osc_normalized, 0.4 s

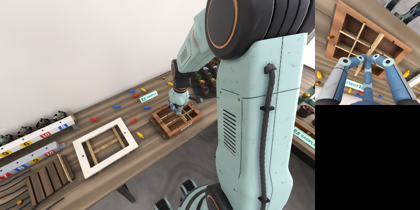R 363 -141 70, -2 -2 -100, -4 100 -2, 0, tips 0 -9 146, 6 5 145, -5 4 145. Base. Camera 39 170 657, 53 -33 -78, -52 -85 0

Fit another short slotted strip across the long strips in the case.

[0.003, 0.000, -0.046, 0.006, 0.010, 0.014, 0.68, 0.000, 0.000, 0.000, 0.000, 0.000, 0.000, 0.000, 0.000, 0.000, 0.000, 0.000, 0.000]
